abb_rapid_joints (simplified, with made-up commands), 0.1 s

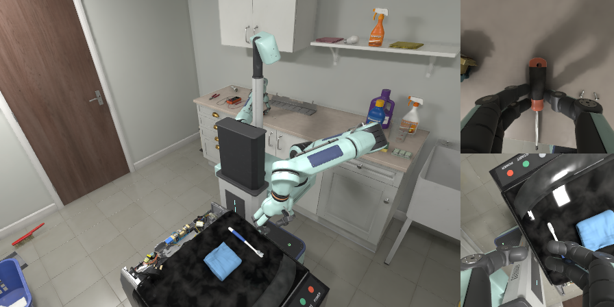R joints -69 -33 98 104 17 93 -23, -387 -348 1091, 0 16 -99, -87 49 8, 31, tips 0 -28 159, 15 26 160, -15 25 160. L joints 12 71 -61 27 14 94 39, 760 562 927, 10 2 -100, 22 -98 0, 22, tips 0 23 177, 15 -21 178, -15 -22 178. Torso joints 540. Camera -961 -733 1869, 59 60 -54, 69 -73 -6
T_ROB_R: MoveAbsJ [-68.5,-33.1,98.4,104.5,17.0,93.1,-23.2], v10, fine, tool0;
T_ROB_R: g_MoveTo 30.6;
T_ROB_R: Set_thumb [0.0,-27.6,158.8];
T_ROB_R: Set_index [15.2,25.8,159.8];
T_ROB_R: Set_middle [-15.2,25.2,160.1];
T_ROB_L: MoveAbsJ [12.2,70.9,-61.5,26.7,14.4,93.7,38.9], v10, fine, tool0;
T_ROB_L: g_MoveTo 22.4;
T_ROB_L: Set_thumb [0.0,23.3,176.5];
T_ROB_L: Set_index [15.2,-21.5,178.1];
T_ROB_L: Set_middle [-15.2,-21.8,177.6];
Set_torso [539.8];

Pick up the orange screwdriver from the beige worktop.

T_ROB_R: g_MoveTo 30.1;
T_ROB_R: Set_thumb [0.0,-27.3,158.6];
T_ROB_R: Set_index [15.2,25.9,159.7];
T_ROB_R: Set_middle [-15.2,25.1,160.2];
T_ROB_L: MoveAbsJ [12.5,71.1,-61.5,26.2,14.2,94.2,38.9], v20, fine, tool0;
T_ROB_L: g_MoveTo 7.7;
T_ROB_L: Set_thumb [0.0,17.3,174.5];
T_ROB_L: Set_index [15.2,-16.5,177.1];
T_ROB_L: Set_middle [-15.2,-17.1,176.1];
